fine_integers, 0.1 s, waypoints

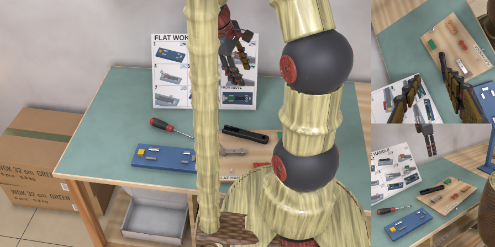R 504 149 322, 15 -32 -93, -89 37 -27, 54. Camera -504 127 1080, 70 15 -70, 15 -99 -6
50366,14883,32246,16419,-25629,5579,5414

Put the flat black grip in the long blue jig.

50406,14214,30192,11068,-28551,2409,5415
